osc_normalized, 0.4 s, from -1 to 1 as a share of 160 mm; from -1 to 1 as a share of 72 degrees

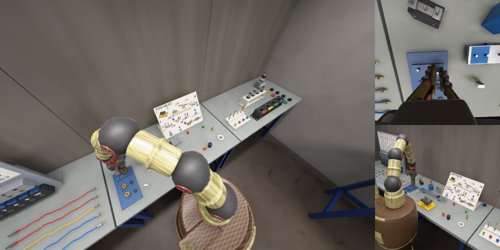R 537 355 916, 1 0 -100, 0 -100 0, 6. Base. Camera 44 157 1817, 52 -35 -78, -55 -84 1

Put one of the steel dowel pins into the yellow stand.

[-0.151, -0.440, 0.388, 0.000, 0.001, -0.072, 1.00, 0.000, 0.000, 0.000]
